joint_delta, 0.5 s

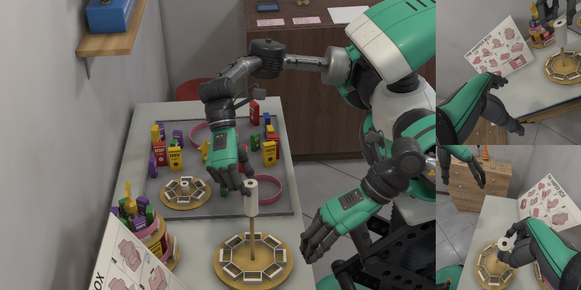R joints 112 10 -83 73 118 -67 7, 480 157 241, -38 14 -92, 44 89 -5, 15, tips 20 25 125, 22 66 124, 6 43 75, -10 40 66, -21 39 59. L joints 102 112 -54 132 101 -83 24, 351 382 260, 0 0 -100, -100 0 0, 96, tips 15 12 123, 21 -106 124, 4 -106 125, -13 -107 122, -28 -104 102. Torso joints 190. Base. Camera 632 1090 1009, -8 -82 -57, -99 14 -6

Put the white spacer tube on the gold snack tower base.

R437521455548464572486486t501506499i500495499m500500500r500500500l500500500 L500500500500500500500500 B500500500
